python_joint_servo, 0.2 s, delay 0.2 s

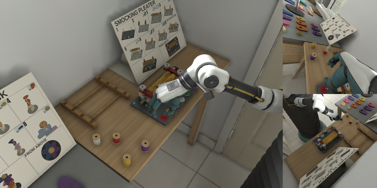R joints 9 1 102 16 -67 -19, 511 -192 100, 13 6 -99, 94 32 14, 40, tips 14 20 124, 23 75 126, 6 75 125, -10 40 66, -22 39 59. Torso joints 408. Base. Camera 536 402 789, 6 -70 -71, -99 -12 3
arm.servo_j([0.157, 0.026, 1.773, 0.283, -1.171, -0.331])
arm.gripper.move(0.040)
arm.move_thumb(0.014, 0.020, 0.124)
arm.move_index(0.023, 0.075, 0.126)
arm.move_middle(0.006, 0.075, 0.125)
arm.move_ring(-0.010, 0.040, 0.066)
arm.move_little(-0.022, 0.039, 0.059)
torso.move(0.408)
base.move(0.000, 0.000, 0.000)

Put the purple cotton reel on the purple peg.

arm.servo_j([0.329, -0.059, 1.538, 0.464, -1.223, -0.713])
arm.move_thumb(0.015, 0.020, 0.124)
arm.move_index(0.023, 0.074, 0.125)
arm.move_middle(0.007, 0.074, 0.125)
